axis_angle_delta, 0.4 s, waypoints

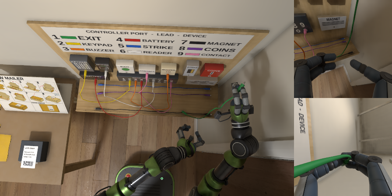R 593 -298 608, 54 31 78, -82 2 57, 0, tips 0 -8 128, 12 4 129, -12 11 130. L 489 -239 179, 77 -36 -53, -42 -91 0, 30, tips 0 24 130, 12 -23 131, -12 -23 131. Base. Camera 394 -37 1268, 22 3 -98, 5 -100 -2

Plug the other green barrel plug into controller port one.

right position: -0.7 0.2 14.3; rotation: -0.09 -0.62 -0.78 3.1; thumb: 0.0 0.9 -0.5; index: 0.0 -0.3 -0.2; middle: 0.0 -1.8 -1.4
left position: 0.0 0.0 0.0; rotation: -0.46 0.20 -0.86 0.1; gripper: 2.9; thumb: 0.0 0.0 0.0; index: 0.0 0.0 0.0; middle: 0.0 0.0 0.0
base: 0.0 0.0 0.0
